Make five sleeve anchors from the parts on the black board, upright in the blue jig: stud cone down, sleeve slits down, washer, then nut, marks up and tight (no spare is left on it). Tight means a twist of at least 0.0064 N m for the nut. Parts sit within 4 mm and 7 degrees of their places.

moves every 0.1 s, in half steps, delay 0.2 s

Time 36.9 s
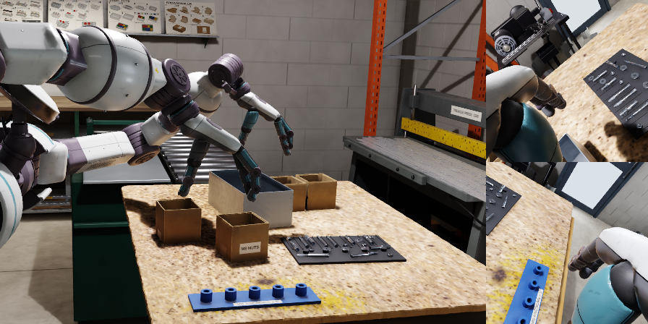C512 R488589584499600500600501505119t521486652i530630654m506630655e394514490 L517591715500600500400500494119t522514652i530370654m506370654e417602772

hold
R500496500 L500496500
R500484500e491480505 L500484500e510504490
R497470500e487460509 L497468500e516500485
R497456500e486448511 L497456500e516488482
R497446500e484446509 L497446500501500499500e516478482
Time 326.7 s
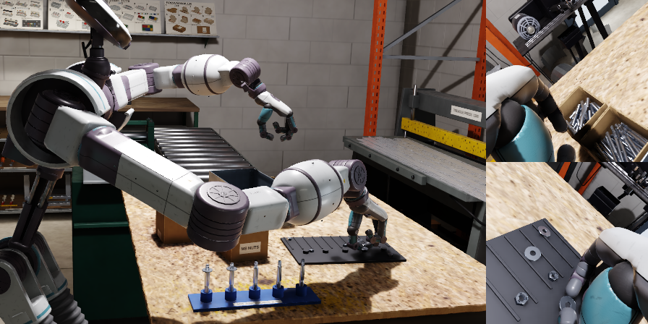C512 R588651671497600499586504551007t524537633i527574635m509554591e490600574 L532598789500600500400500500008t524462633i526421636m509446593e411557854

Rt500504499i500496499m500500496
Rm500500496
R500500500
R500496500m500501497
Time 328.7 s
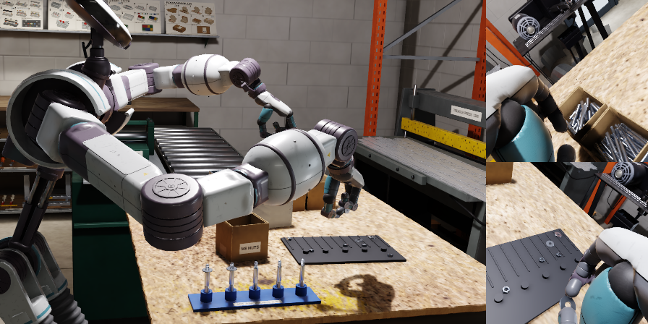C512 R558619636484598512569502572007t524537633i527573636m509555582e464588540 L532597789501600500400501500008t524462633i526421636m509446593e411556854

R421502404509482513500
R421502404508482514500
R422502406508482514500e425478452
R421502407508482514500
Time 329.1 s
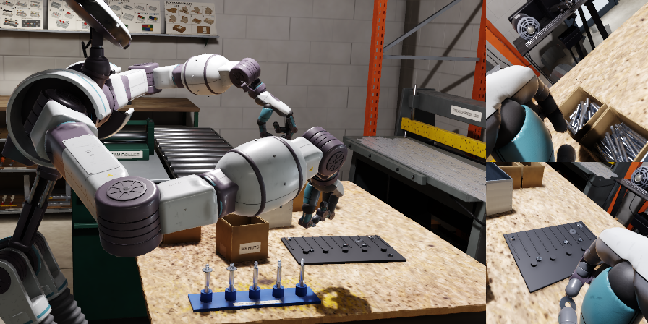C512 R540619617476596516559502581007t524537633i527573636m509555582e447587528 L532598789500600500400500500008t524462633i526421636m509446593e411556854

R421502407508480514500
R425504408509478516500
R433512417508478517500
R450530438509478519500
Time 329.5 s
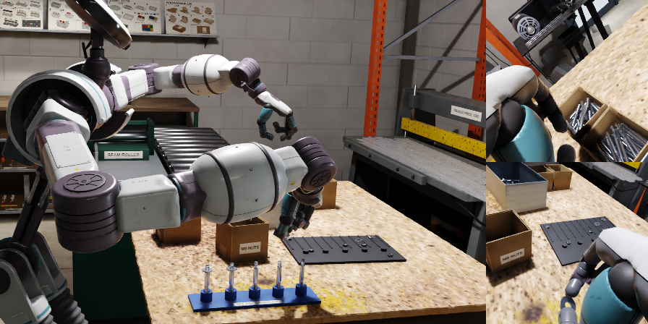C512 R523619598465592517547501588007t524537633i527573636m509555582e431582519 L532597789501600500400501500008t524462633i526421636m509446593e411557854

R469540461508480517500
R488546481502488511500
R499538496
hold
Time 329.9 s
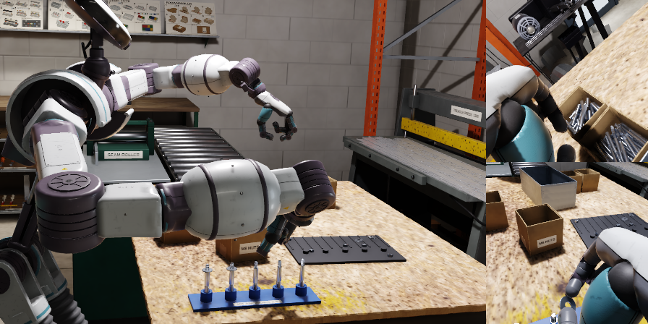C512 R515624588455588517536500593007t524537633i527573636m509555582e428583518 L532598789500600500400500500008t524462633i526421636m509446593e411557854

hold
R499500499
hold
hold
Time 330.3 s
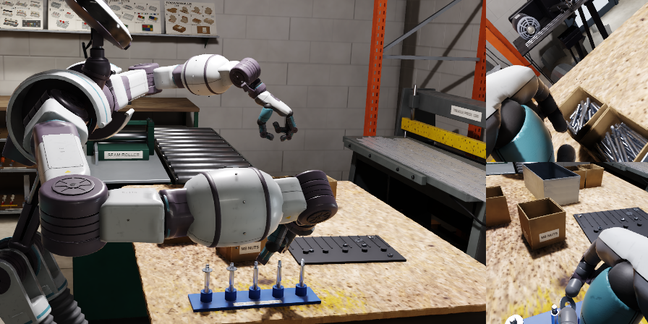C512 R515628588454587516535501594007t524537633i527573636m509555582e429584519 L532597789500600500400500500008t524462633i526421636m509446593e411557854

hold
R496500501502502496500
R490500504503504489500
R487502504502506484500
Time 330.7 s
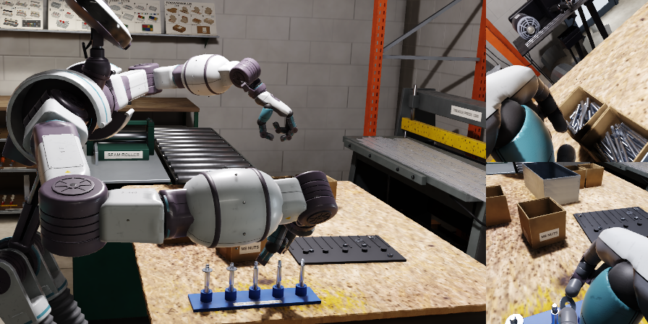C512 R515628588455588517536500593007t524537633i527573636m509555582e428584519 L532598789500600500400500500008t524462633i526421636m509446593e411557854

R486504502502506487500
R487504504
R490504504
R494506505
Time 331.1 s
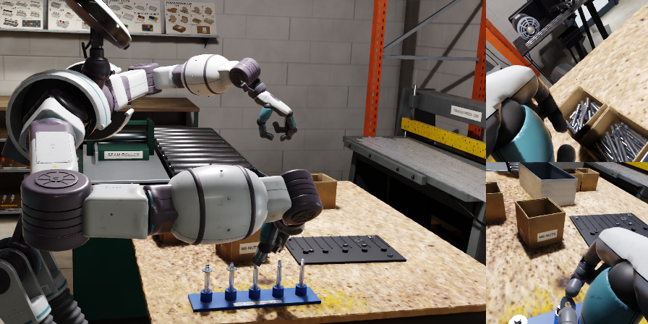C512 R513629589463591519539496592007t524537633i527573636m509555582e422581516 L532597789501600500400501500008t524462633i526421636m509446593e411557854

R497508503
R497508500
R497504500
R497502500
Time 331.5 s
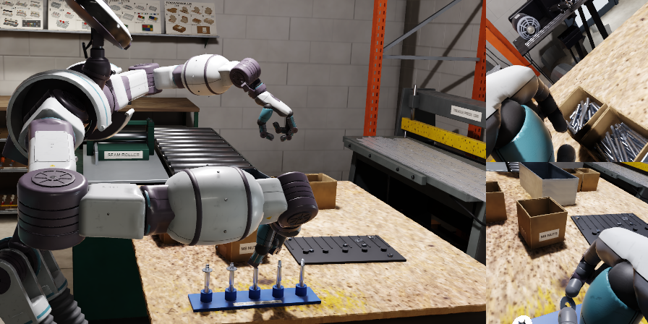C512 R512630590463591519539496592007t524537633i527573636m509555582e421581516 L532598789500600500400500500008t524462633i526421636m509446593e411557854

R496502501
R496500501
R496500501
R496500501499500493500
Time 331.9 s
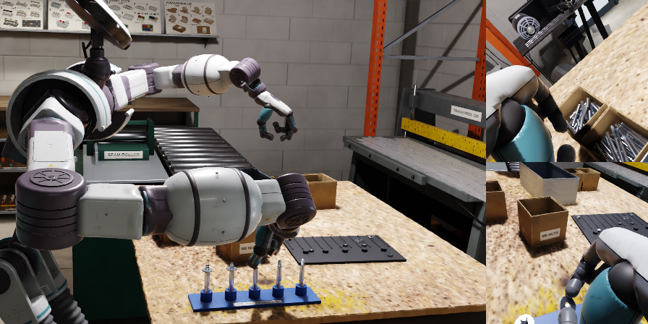C512 R511631590463591520539496592007t524537633i527573636m509555582e420581516 L532598789500600500400500500008t524462633i526421636m509446593e411557854

R496500501494500481500
R496498501490500471500
R494498503488498467500
R494500503488498467500
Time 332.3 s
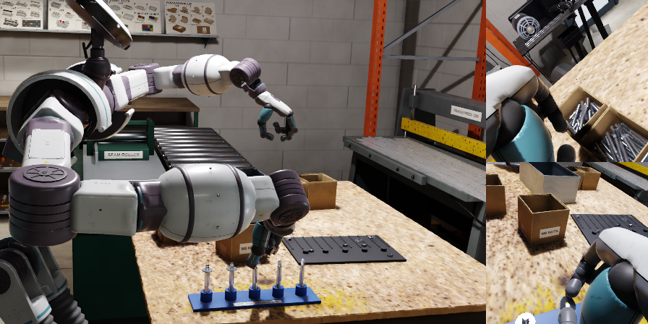C512 R511631590473595515538496592007t524537633i527573636m509555582e416577514 L532598789500600500400500500008t524462633i526421636m509446593e411557854

R494500503488500467500
R496502501488500467500
R496502501491500467500
R496502501492498474500
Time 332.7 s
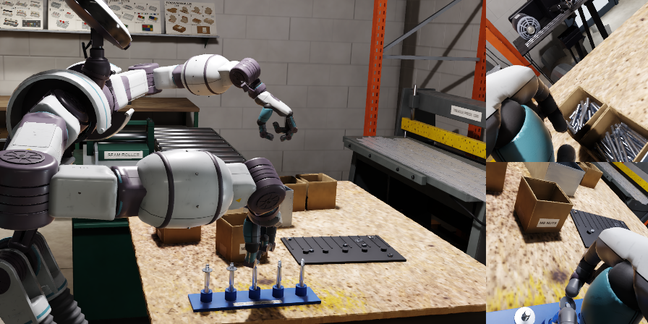C512 R511631590497600506536495593007t524537633i527573636m509555582e407570512 L532598789500600500400500500008t524462633i526421636m509446593e411557854

R497502500495500486500
R501504499
R503506500501500499500
R503508500
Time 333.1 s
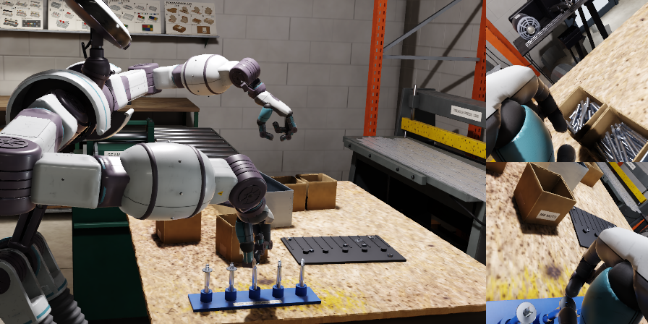C512 R511632590509600502536495593007t524537633i527573636m509555582e402566511 L532597789500600500400500500008t524462633i526421636m509446593e411557854

R500508500
R500506500
hold
hold
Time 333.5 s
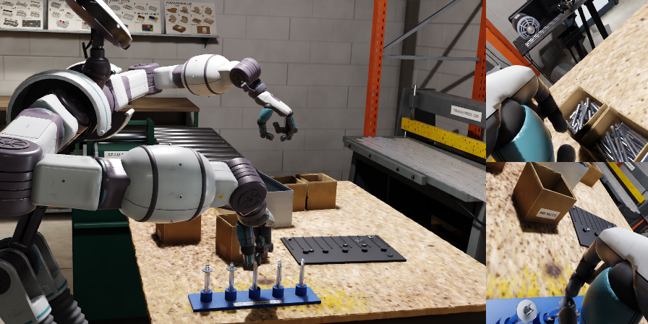C512 R511633590509600503535494593007t524537633i527573636m509555582e402566511 L532598789500600500400500500008t524462633i526421636m509446593e411557854

Rt500503499
Rt500501500i500499500
Rt500499500i500501500
hold
Rt500499500i500501500
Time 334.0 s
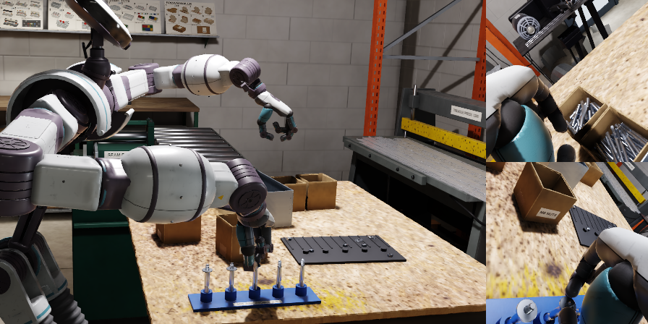C512 R511634590509600503535494593007t524537634i527573636m509555582e402566511 L532598789500600500400500500008t524462633i526421636m509446593e411557854

Rt500498500i500502500
Rt500496500i499506500m500499504
Rt501494500i499509500m500500507
Rt500495500i499508499m500500507
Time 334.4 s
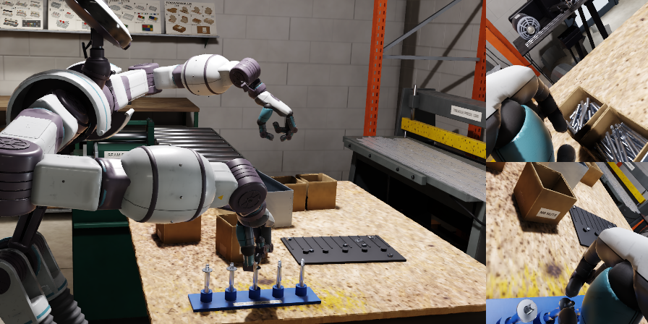C512 R511634590509600503535494593009t524535634i527575636m509555582e402566511 L532598789500600500400500500008t524462633i526421636m509446593e411557854

Rt500498500m500500506
Rt500501500m500500504
hold
hold
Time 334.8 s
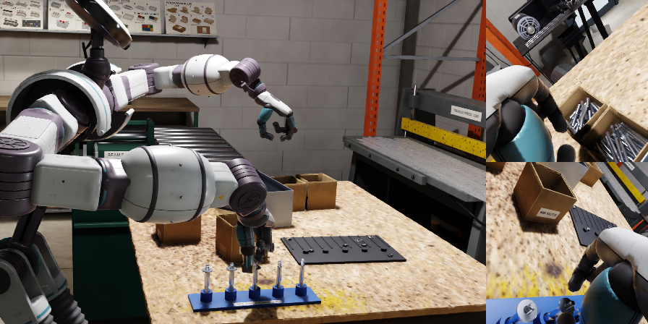C512 R511634590509600503535494593018t524530633i526584635m509554591e402566511 L532598789500600500400500500008t524462633i526421636m509446593e411557854

R500496500
R500488500
R500470500
R500450503
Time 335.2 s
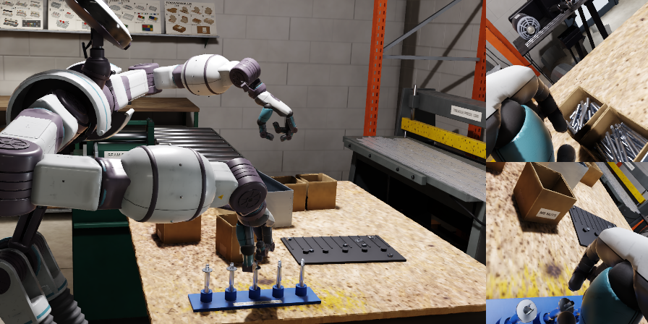C512 R511632590509600503535494593017t524532633i525585635m509554592e402566511 L532598789500600500400500500008t524462633i526421636m509446593e411557854

R518440525500494500500
R538442549499488499500e570546514
R561464574497486500500e603566522
R576482590499488499500
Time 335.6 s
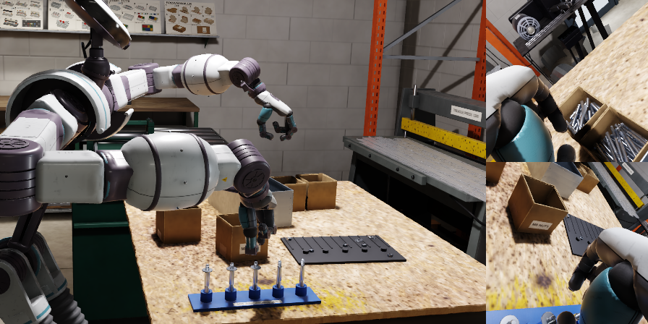C512 R514621595510599503531494595017t524532633i525585635m509554592e408569512 L531597789500600500400500500008t524462633i526421636m509446593e411557854

R579498599500490500500
R577498600499492499500
R575498600499492499500
R575500600499492499500e617540569
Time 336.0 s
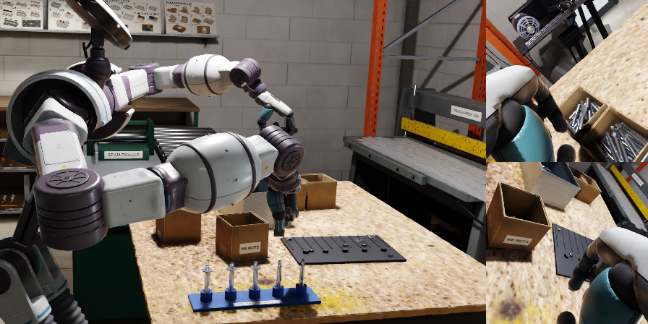C512 R531619615509600503524495597017t524532633i525585635m509554592e435585521 L532598789500600500400500500008t524462633i526421636m509446593e411557854

R576500599500492497500e609530573
R579500599500492497500e605526577
R576502599500492497500e602522582
R577500600500492497500e595514586
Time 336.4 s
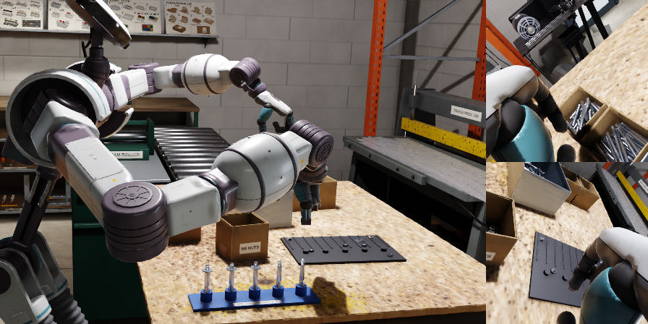C512 R547619636509600503517495598017t524532633i525585635m509554592e459592537 L532598789500600500400500500008t524462633i526421636m509446593e411556854

R576500599499492496500
R576500599499492496500
R576502599500492497500
R578500597500494497500
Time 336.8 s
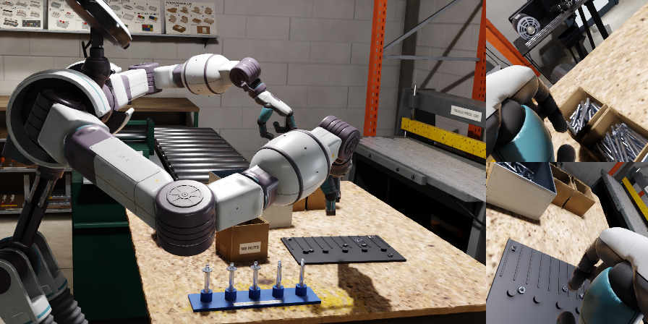C512 R562619654510599503512496599017t524532633i525585635m509554592e475594551 L532597789500600500400500500008t524462633i526421636m509446593e411556854

R578504597500494497500e569488603
R576510596500492497500
R571528590499490496500
R564550580499490496500
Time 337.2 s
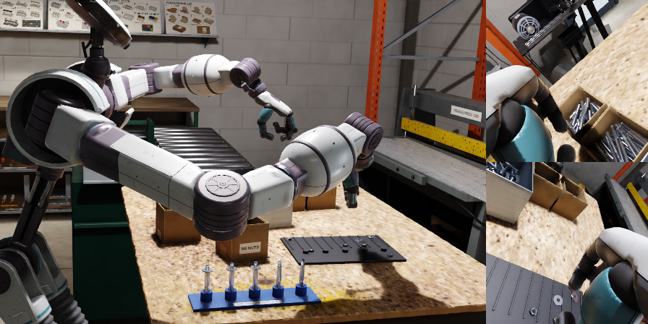C512 R580620678510599504505495600017t524532633i525585635m509554592e495593579 L532598789500600500400500500008t524462633i526421636m509446593e411556854

R546568558499492496500
R530572535500494497500
R515566513
R506550500e496520501
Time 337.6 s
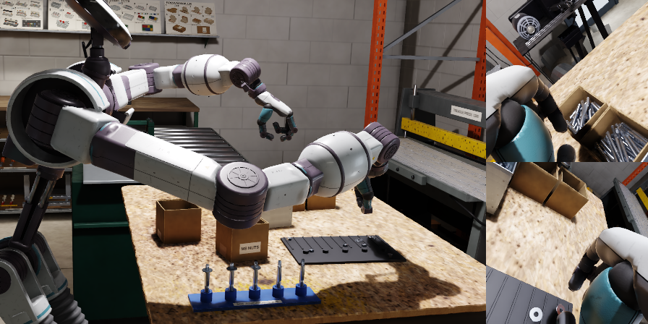C512 R590632691510599504498497600017t524532633i525585635m509554592e501595598 L532598790500600500400500500008t524462633i526421636m509446593e411556854

R500528497500500497500e495510491
hold
hold
hold
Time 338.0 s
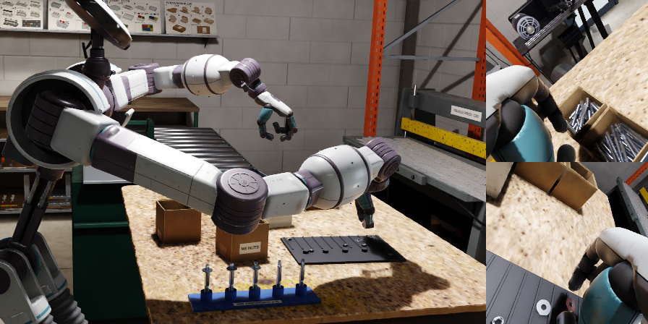C512 R591639691511599504498496600017t524532633i525585635m509554592e500598598 L532597789500600500400500500008t524462633i526421636m509446593e411557854

hold
hold
R496512501499484499500
R493524504499468499500
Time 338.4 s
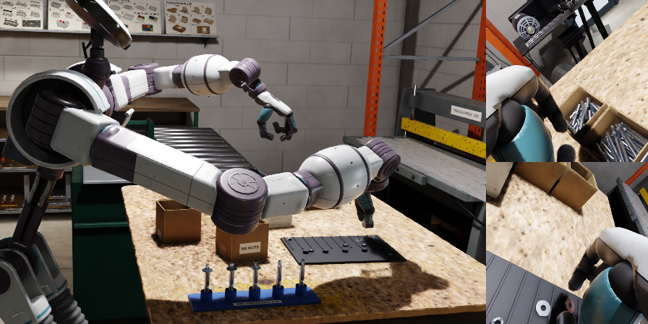C512 R591639691512599504498496600017t524532633i525585635m509554592e500598598 L532598789500600500400500500008t524462633i526421636m509446593e411557854

R491534508496460498500
R491538508494460500500
R493536507494470500500
R497530503497484500500
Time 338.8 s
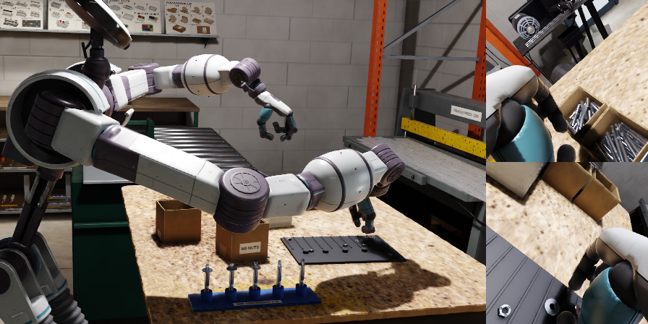C512 R590644692512599505476498597017t524532633i525585635m509554592e501599603 L532598789500600500400500500008t524462633i526421636m509446593e411557854

R500522500497494500500
R500514500
R500508500500500500500
R500506500
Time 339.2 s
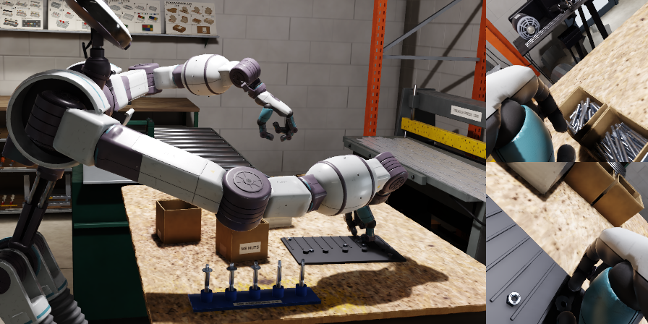C512 R589650693511599504465500594017t524532633i525585635m509554592e503600609 L532597789500600500400500500008t524462633i526421636m509446593e411557854

hold
hold
hold
R500500500
R500502500
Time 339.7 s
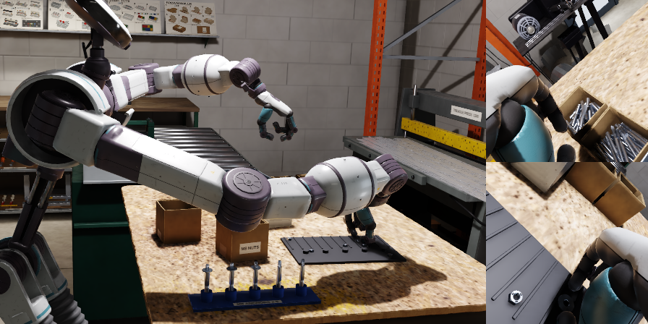C512 R589651693512599505465500594017t524532633i525585635m509554592e502600609 L532598789500600500400500500008t524462633i526421636m509446593e411557854

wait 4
R500502500
hold
hold
hold
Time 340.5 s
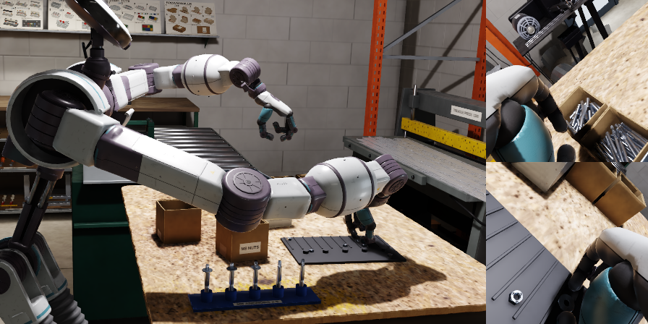C512 R589652693512599505465500594017t524532633i525585635m509554592e502600609 L532598789500600500400500500008t524462633i526421636m509446593e411557854

Rt500504500i500497501
Rt500505500i500496501
Ri501495500
Ri501494500
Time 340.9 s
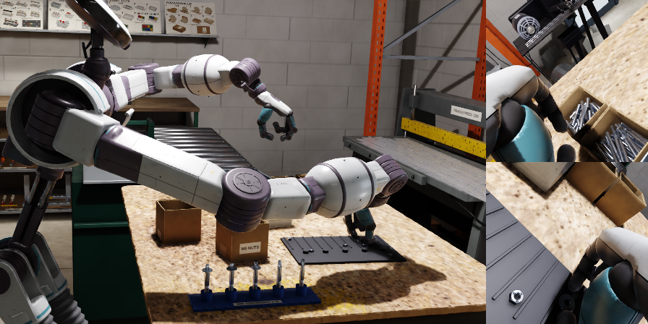C512 R589652693512599504465500594013t524535633i526582636m509554592e502600609 L532598789500600500400500500008t524462633i526421636m509446593e411557854

Rt500501500i501495500
Rt500501500i500495500
Rt500502500i500495500
Rt500503500i501495500
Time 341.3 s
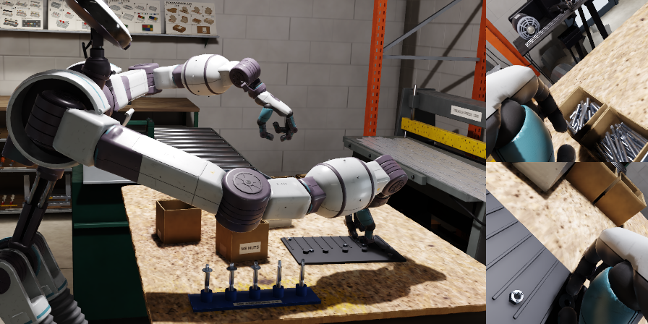C512 R589652693512599505465500594007t524537633i527576636m509554592e502600609 L532598789500600500400500500008t524462633i526421636m509446593e411557854

Rt500500499i500499499
Rt500502498i500497498m500500498
R500502500t501504497i501496497m500499496
R500502500
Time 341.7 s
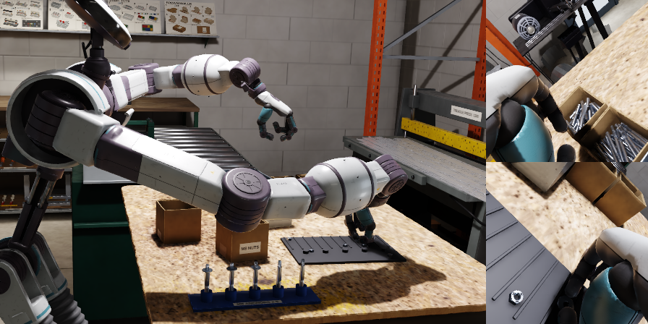C512 R589652693512599505465500594007t524537633i527574636m509554592e502600609 L532598789500600500400500500008t524462633i526421636m509446593e411557854

R500502500t501506498i501495498m500500496
R500504500m500500496
Rm500500496
R500502500m500500496
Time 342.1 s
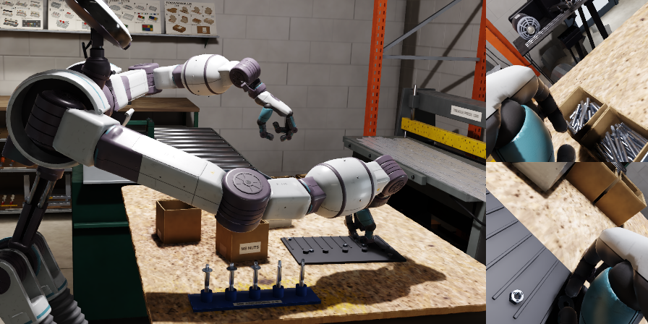C512 R589652693512599505465500594007t524537633i527574635m509554587e502600609 L532597789500600500400500500008t524462633i526421636m509446593e411557854

hold
Rm500500496
hold
hold
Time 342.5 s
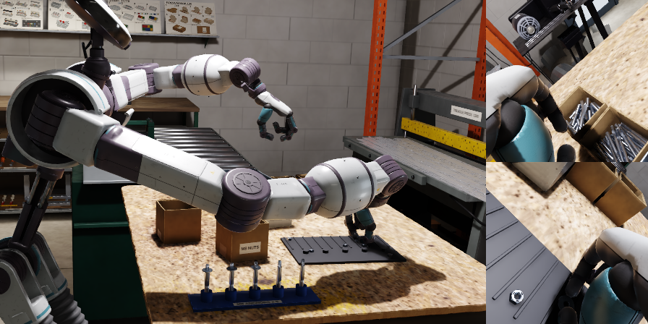C512 R589652693511599505465500594007t524537633i527574636m509554582e502600609 L532598789500600500400500500008t524462633i526421636m509446593e411557854

R500496500m500501498
R500492500
R500486500
R500478500
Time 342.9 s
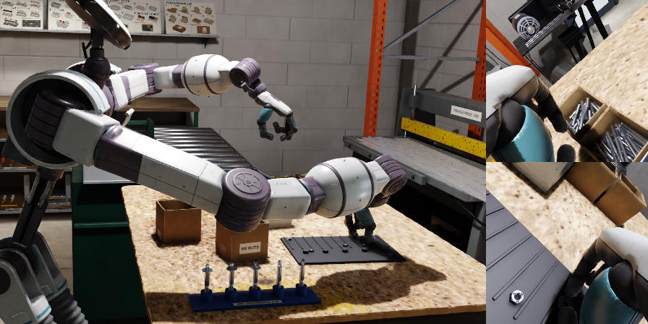C512 R589651693512599505465500594007t524537633i527574636m509555579e502600609 L532598789500600500400500500008t524462633i526421636m509446593e411557854

R499464499
R497448494499500501500
R489428480498504504500
R478412465498510510500e500464456
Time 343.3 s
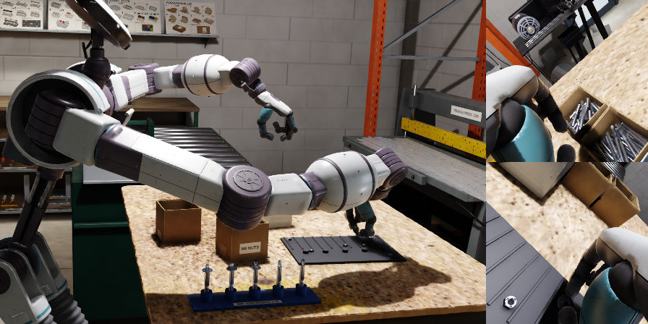C512 R589644692511599504465500594007t524537633i527574636m509555579e503597608 L532598789500600500400500500008t524462633i526421636m509446593e411557854

R473406448497514511500e496462440
R467410438497516514500e492468436
R456436421497516517500e480486423
R449460408498518518500e469498411
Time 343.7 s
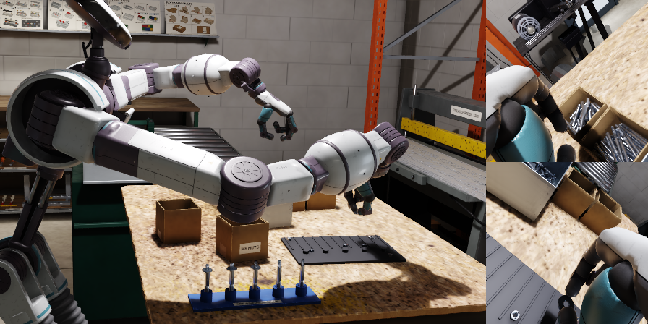C512 R583625683505600501474500596007t524537633i527574636m509555579e502591596 L532598789500600500400500500008t524462633i526421636m509446593e411557854

R447484399498518518500e459508404
R444496396499518517500e452512405
R444500396499516517500e448512409
R444500396499516517500e445508412
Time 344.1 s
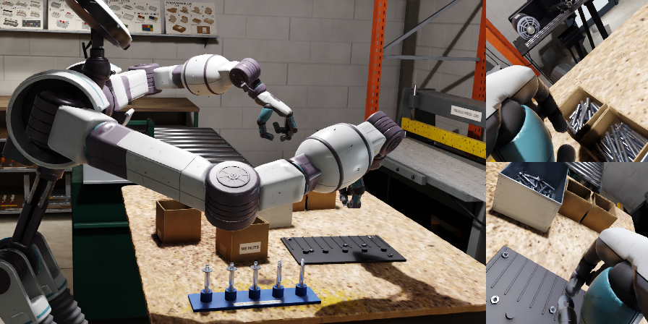C512 R571619663494600500486499599007t524537633i527574636m509555579e494591577 L532598789500600500400500500008t524462633i526421636m509446593e411557854

R442504398498518518500
R444502396498518518500
R443502395499516517500
R443504395501516518500e430498420
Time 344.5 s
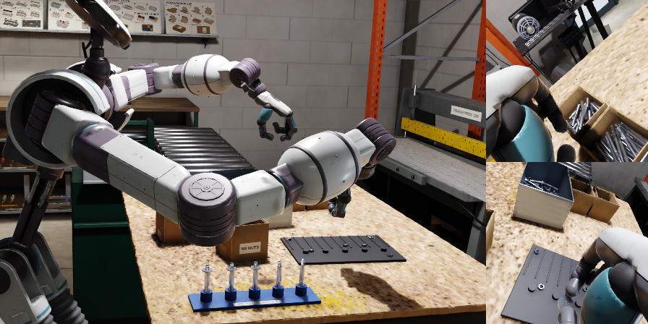C512 R558619641483598500499500600007t524537633i527574636m509555579e481593558 L532598789500600500400500500008t524462633i526421636m509446593e411557854

R443502395502518517500
R444502396502518517500
R444502396502518517500
R444502396502518517500
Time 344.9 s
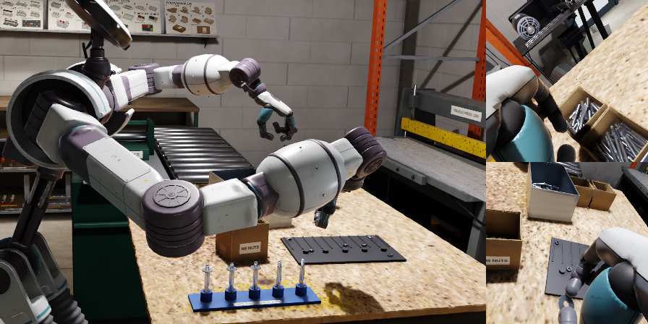C512 R546619619472596504512499599007t524537633i527574636m509555579e465592542 L532598789500600500400500500008t524462633i526421636m509446593e411557854

R443504395502518520500e417480438
R447508399504520521500
R459522421504522521500
R473538445505520520500
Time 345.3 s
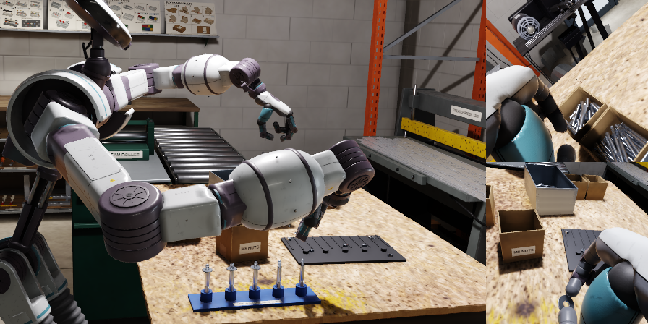C512 R533620598461591511526499597007t524537633i527574636m509555579e448589529 L532597789501600500400501500008t524462633i526421636m509446593e411557854

R488544473504512513500
R497540491
R501524501
hold
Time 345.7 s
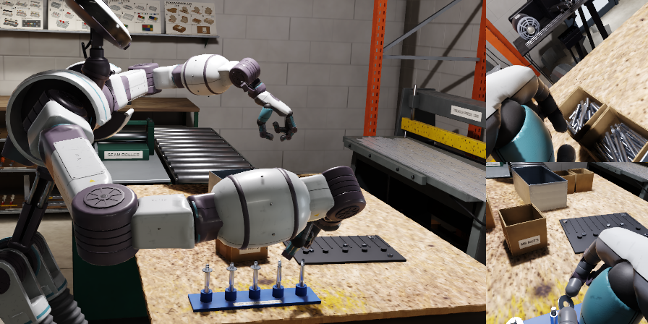C512 R529627591454587518535499593007t524537633i527574636m509555579e442591526 L532598789500600500400500500008t524462633i526421636m509446593e411557854

Rt501505499i501494497m500501500
hold
hold
R496502501501502499500
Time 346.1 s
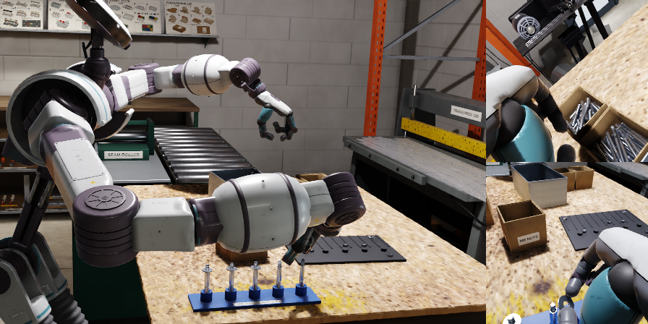C512 R529628591454587517535500594007t524537634i527574636m509555579e442591526 L532597789500600500400500500008t524462633i526421636m509446593e411557854

R490502504502504496500
R489502505502504496500
R489502505
R490506504
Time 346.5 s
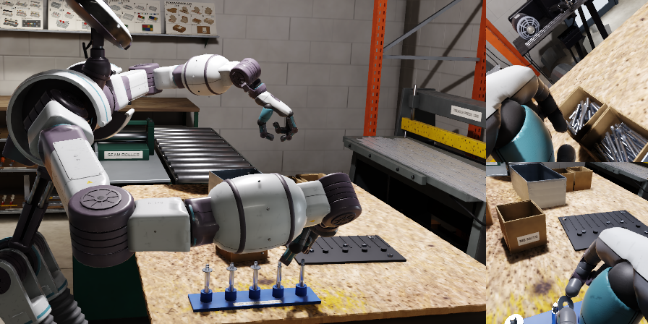C512 R528629592456588519537498593008t525537634i527574635m509556579e439590525 L532598789500600500400500500008t524462633i526421636m509446593e411557854

R491506503
R494506503501502501500
R497508503
R499508501
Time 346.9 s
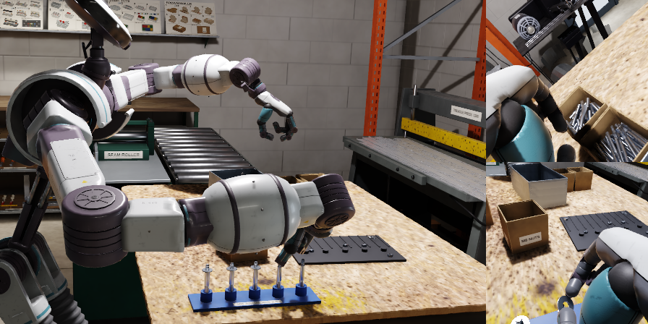C512 R526630593456588520538498593008t525537634i527574635m509556579e437590524 L532598789500600500400500500008t524462633i526421636m509446593e411557854

R499504501
R496502501
hold
R496500501
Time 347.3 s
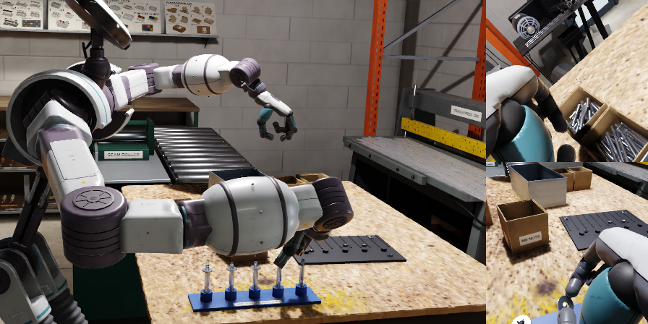C512 R525631593456588520538498592008t525537634i527574635m509556579e437591524 L532598789500600500400500500008t524462633i526421636m509446593e411557854

R496500501500500497500
R496500501496500487500
R496498501491500476500
R494496503488498470500e464472479
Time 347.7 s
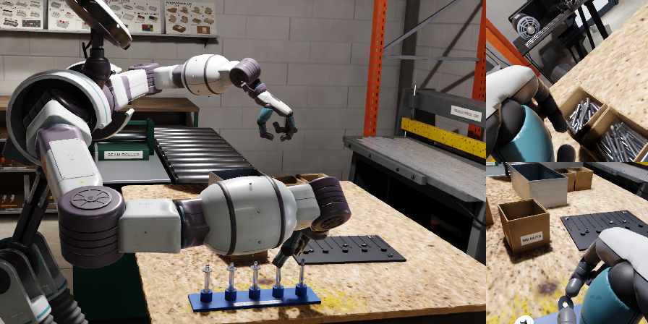C512 R525631593459589519538498592008t525537634i527574635m509556579e435590523 L532598789500600500400500500008t524462633i526421636m509446593e411557854

R494496503488498467500
R496498501488500467500
R496500501490500469500
R496500501490500469500
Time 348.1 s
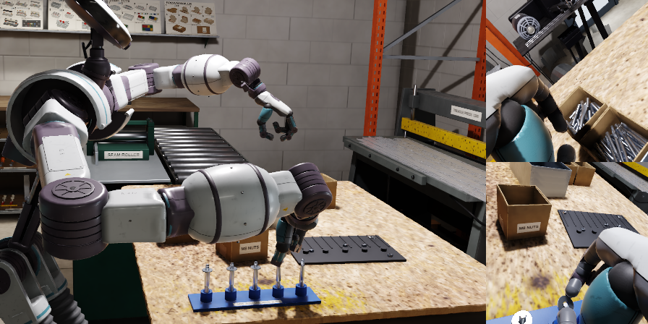C512 R525631593481598510537498593008t525537634i527574635m509556579e427585518 L532598789500600500400500500008t524462633i526421636m509446593e411557854

R496500501490500469500
R497502500492500477500
hold
R501506499t500506497i500496498
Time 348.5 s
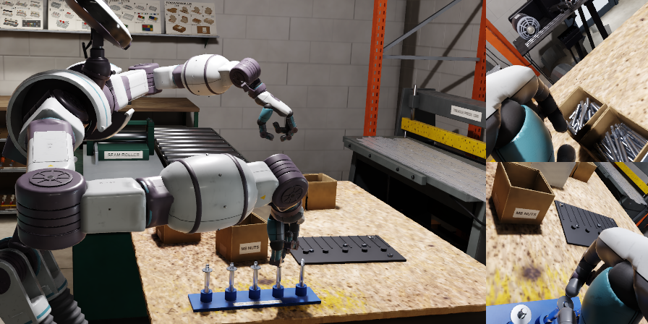C512 R525632593501600503536497593008t525537634i527574635m509556579e419580515 L532597789500600500400500500008t524462633i526421636m509446593e411557854

R504508499
R503508500
R500506500
hold
